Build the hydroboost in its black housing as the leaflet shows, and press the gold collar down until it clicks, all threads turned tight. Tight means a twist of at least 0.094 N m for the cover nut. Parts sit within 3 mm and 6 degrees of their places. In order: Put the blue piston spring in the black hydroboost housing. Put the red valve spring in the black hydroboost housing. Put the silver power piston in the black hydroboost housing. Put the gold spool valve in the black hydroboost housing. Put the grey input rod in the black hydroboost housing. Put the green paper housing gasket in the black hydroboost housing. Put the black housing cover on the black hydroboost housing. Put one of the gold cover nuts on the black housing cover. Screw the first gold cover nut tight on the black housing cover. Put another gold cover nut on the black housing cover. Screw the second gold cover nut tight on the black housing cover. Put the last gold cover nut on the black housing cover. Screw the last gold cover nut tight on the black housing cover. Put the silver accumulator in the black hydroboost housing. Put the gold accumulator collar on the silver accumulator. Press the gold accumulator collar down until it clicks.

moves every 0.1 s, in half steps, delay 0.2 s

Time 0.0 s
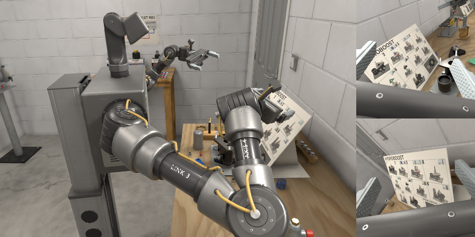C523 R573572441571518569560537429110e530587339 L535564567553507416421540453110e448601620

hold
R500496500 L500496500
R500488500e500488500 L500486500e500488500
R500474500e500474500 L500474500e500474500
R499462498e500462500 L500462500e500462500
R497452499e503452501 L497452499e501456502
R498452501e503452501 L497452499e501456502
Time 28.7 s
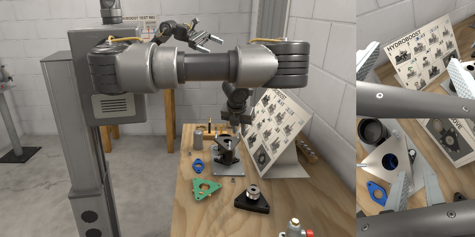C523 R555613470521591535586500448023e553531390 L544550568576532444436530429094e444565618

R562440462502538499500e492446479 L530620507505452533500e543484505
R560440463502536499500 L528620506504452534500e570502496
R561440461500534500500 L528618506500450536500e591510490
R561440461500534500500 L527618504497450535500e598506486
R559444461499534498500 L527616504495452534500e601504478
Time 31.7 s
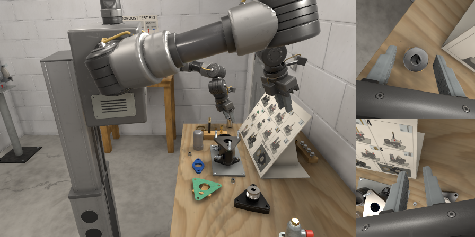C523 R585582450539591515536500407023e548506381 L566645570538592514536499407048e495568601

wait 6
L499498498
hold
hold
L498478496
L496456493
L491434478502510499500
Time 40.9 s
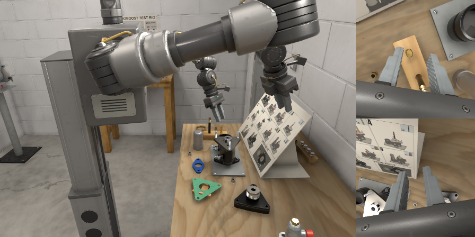C523 R585582450539591515536500407023e548506381 L547631540531592475438500422036e498543607

hold
L502518499
L504534500
L507534496
L508528494
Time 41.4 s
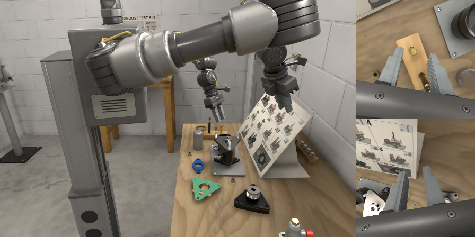C523 R585582450539591515536500407023e548506381 L547633541530592475438500422036e497544607

L508524494
L504520496
L504512498
hold
hold
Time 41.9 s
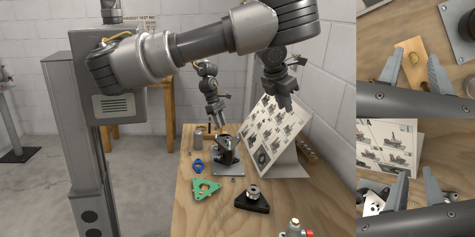C523 R585582450539591515536500407023e548506381 L549641540530592476438500422036e499549605

L499500498502498499464
hold
L499500498500500500500
hold
hold
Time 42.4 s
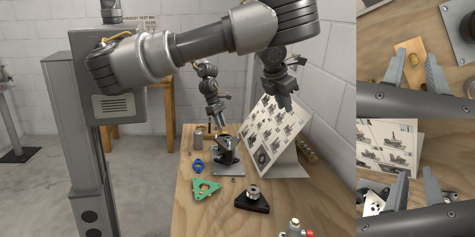C523 R585582450539591515536500407023e548506381 L549641540531592476438500421022e500550604

hold
hold
hold
L500478500
L500458500
L502446499
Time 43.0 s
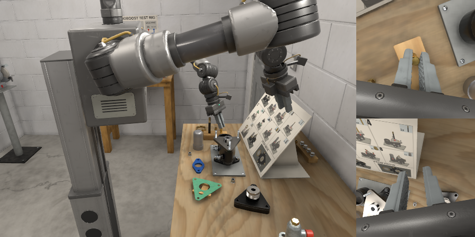C523 R585582450539591515536500407023e548506381 L549641540530592476438500422011e499550605

L500442496
L499434480500506500500e513456498
L497424463500512500500e523450488
L497414450500516500500e530444480
L499408440501518502500
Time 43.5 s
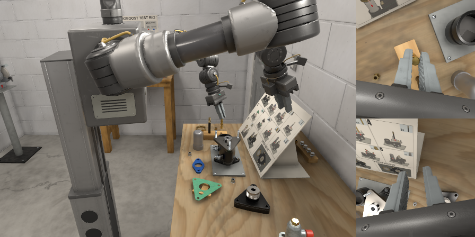C523 R585582450539591515536500407023e548506381 L549626537530592475436500423011e500542606

L499414427501520502500
L495426415500522500500
L496450403500520500500
L496474394500518500500e569474423
L497490387500518500500
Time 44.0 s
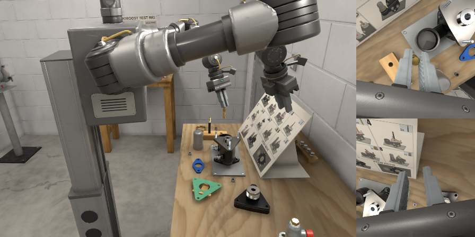C523 R585582450539591515536500407023e548506381 L548604519525592471424500436011e511527597

L496496386498518501500
L497498383498520501500
L495500388500520500500
L495500402499516498500
L495500420499512498500e530496427
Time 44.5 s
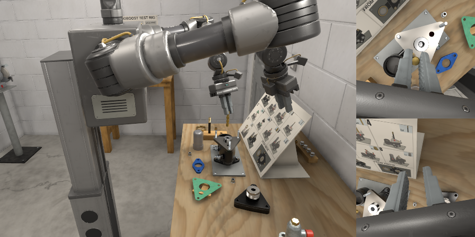C523 R585582450539591515536500407023e548506381 L546603489519592467414500450011e528524574

L496504453
L498506479500504500500
L498510496
L501510502498500501500
L501506502
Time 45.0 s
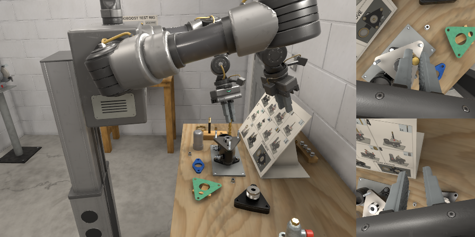C523 R585582450539591516536500407023e548506381 L545604474517592466410500457011e534524558

hold
hold
L498520501
L498542501
L499548503
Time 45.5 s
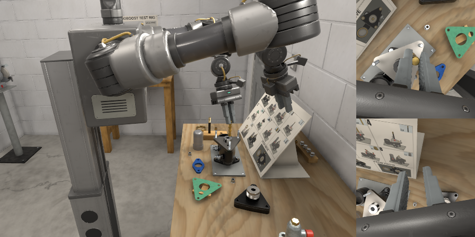C523 R585582450539591516536500407023e548506381 L546605474517592465410500456011e534526558

L499540503
L498530501
L500524500
L499524498502500499500
L498530501
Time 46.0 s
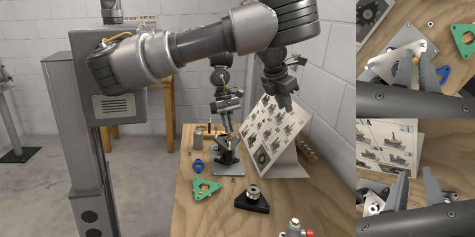C523 R585582450539591515536500407023e548506381 L545615475517592465410500456011e535534558

L500536500
L501540502
L500540500
L500536500
L498520501
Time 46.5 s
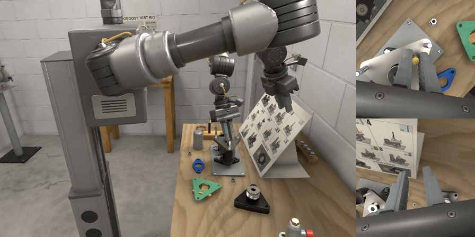C523 R585582450539591515536500407023e548506381 L545625475517592465410500457011e534541557

hold
L500500500
hold
L500500500500500500512
hold
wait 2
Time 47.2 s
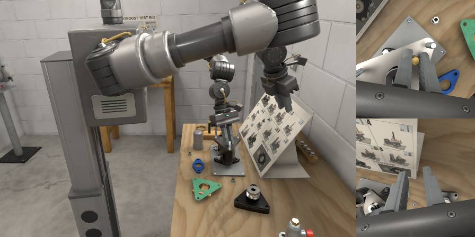C523 R585582450539591515536500407023e548506381 L545628475517592465410500456011e534545557

hold
hold
L500472500
L498444505
L493432530500494500500e496440531
L484436562500488500500e483438555
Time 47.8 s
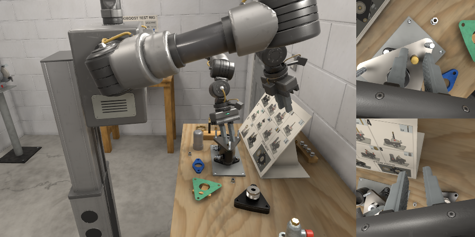C523 R585582450539591515536500407023e548506381 L546625475517592465410500456023e534544557

L479444587500484500500
L476454599501480502510
L477470606501480502500
L475486611501480502513
L473498612501482502500
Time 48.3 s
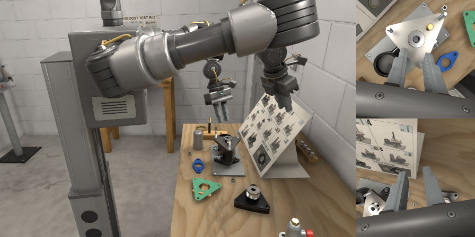C523 R585582450539591516536500407023e548507381 L541610494522592468417500445027e529530572

L474502609500482500500e421498593
L474512609500482500500
L473522607501482502500
L475540602501480502500
L479546596500480500500
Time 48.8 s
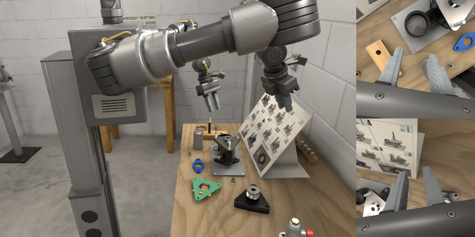C523 R585582450539591516536500407023e548506381 L535611523526592472427500432036e509529598

L482544576500484500500
L487534554502488499500
L493518526
hold
L502500499
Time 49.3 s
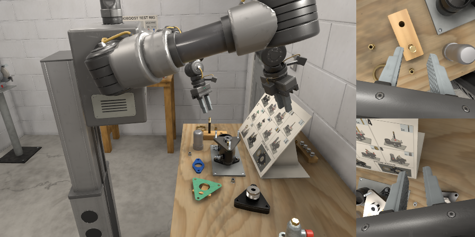C523 R585582450539591515536500407023e548506381 L531621543530592476437500422036e488537613

hold
hold
hold
L502516499499498503500
L505532497
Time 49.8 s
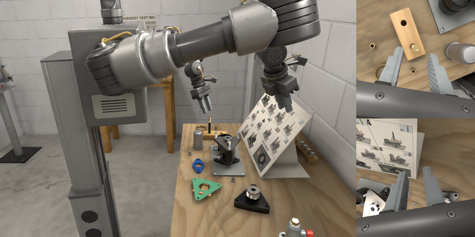C523 R585582450539591515536500407023e548506381 L531621544530593477437500422036e487538614

L508536494e513516494
L508532494
L510530493
L508530494
L508526494
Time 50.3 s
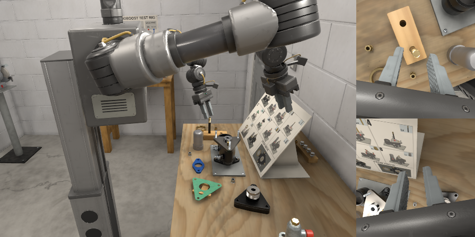C523 R585582450539591515536500407023e548506381 L533629543529593477438499421036e490541612

L506524495
L504514496
hold
hold
L500500500500500500464
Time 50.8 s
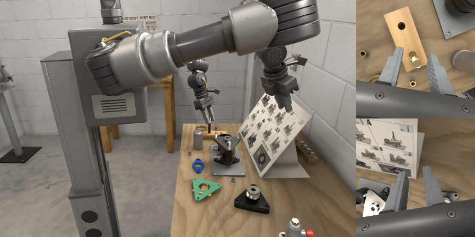C523 R585582450539591515536500407023e548506381 L535634541529593477438499421036e492545610

L500500500
hold
hold
hold
hold
hold
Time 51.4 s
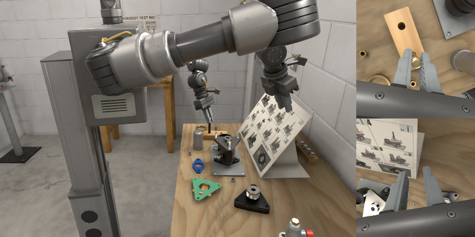C523 R585582450539591515536500407023e548506381 L535634541529593477438499421011e492545610

hold
L500478500
L500458500
L500448500
L500446496
L504438485
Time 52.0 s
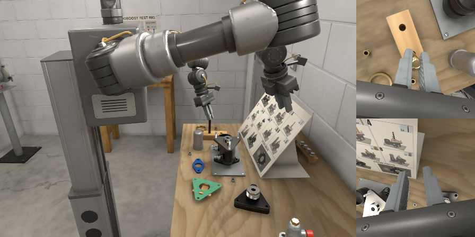C523 R585582450539591515536500407023e548506381 L535629541529593477438499421011e492543611

L507428470500498500500e535448485
L512420456e553440471
L514412444500498500500e560432459
L515416432500496500500e570430443
L519428421500496500500
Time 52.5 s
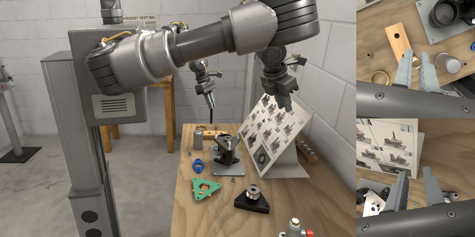C523 R585582450539591515536500407023e548506381 L536611535529593477439499421011e497531608

L522454411
L524476401500496500500
L526492395
L526498391500496500500e577482385
L525500394e564484383
